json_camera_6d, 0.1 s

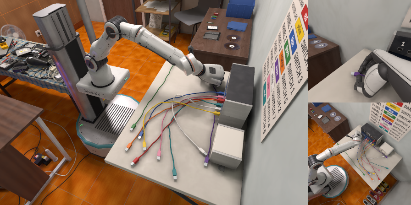R 328 -143 1066, 14 21 97, 99 -3 -14, 0, tips 24 51 154, 26 81 156, 9 62 102, -14 57 91, -30 56 82. Base. Camera 698, -5 -68 -73
{"arm": {"position": [0.328, -0.143, 1.066], "rotation": [0.004, -0.977, 0.215, 0.990, -0.027, -0.139], "gripper": 0.000, "thumb": [0.024, 0.051, 0.154], "index": [0.026, 0.081, 0.156], "middle": [0.009, 0.062, 0.102], "ring": [-0.014, 0.057, 0.091], "little": [-0.030, 0.056, 0.082]}, "base": [0.000, 0.000, 0.000]}

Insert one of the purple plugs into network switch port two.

{"arm": {"position": [0.328, -0.145, 1.064], "rotation": [0.004, -0.977, 0.215, 0.990, -0.027, -0.139], "gripper": 0.000, "thumb": [0.026, 0.064, 0.148], "index": [0.028, 0.069, 0.150], "middle": [0.009, 0.062, 0.097], "ring": [-0.014, 0.057, 0.087], "little": [-0.029, 0.057, 0.078]}, "base": [0.000, 0.000, 0.000]}
